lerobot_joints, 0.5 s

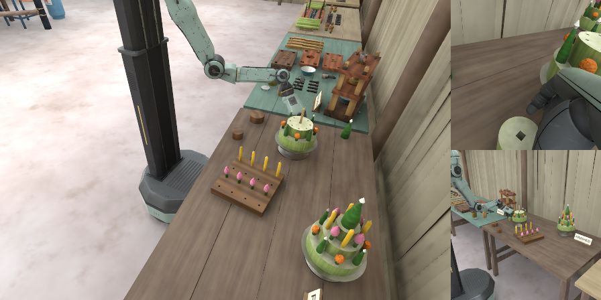R joints -27 21 69 -36 -66 95, 703 200 57, 29 23 -93, 61 -80 0, 53, tips 19 7 149, 19 105 150, 7 53 89, -13 48 80. Torso joints 713. Base. Camera 864 -994 847, -34 67 -66, 88 47 2
{"j1.pos": -26.7, "j2.pos": 21.0, "j3.pos": 68.7, "j4.pos": -35.8, "j5.pos": -66.1, "j6.pos": 94.8, "grip.pos": 46, "thumb_x.pos": 19.0, "thumb_y.pos": 6.9, "thumb_z.pos": 148.8, "index_x.pos": 19.3, "index_y.pos": 105.4, "index_z.pos": 149.6, "middle_x.pos": 7.4, "middle_y.pos": 52.9, "middle_z.pos": 89.4, "ring_x.pos": -13.3, "ring_y.pos": 48.4, "ring_z.pos": 79.5, "t1.pos": 713.4, "forward.pos": 0.0, "left.pos": 0.0, "turn_left.pos": 0.0}

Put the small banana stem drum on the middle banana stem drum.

{"j1.pos": -26.8, "j2.pos": 21.3, "j3.pos": 66.2, "j4.pos": -36.5, "j5.pos": -64.2, "j6.pos": 96.5, "grip.pos": 35, "thumb_x.pos": 19.1, "thumb_y.pos": 13.6, "thumb_z.pos": 148.8, "index_x.pos": 19.4, "index_y.pos": 94.8, "index_z.pos": 149.6, "middle_x.pos": 7.4, "middle_y.pos": 52.9, "middle_z.pos": 89.3, "ring_x.pos": -13.2, "ring_y.pos": 48.4, "ring_z.pos": 79.6, "t1.pos": 713.5, "forward.pos": 0.0, "left.pos": 0.0, "turn_left.pos": 0.0}
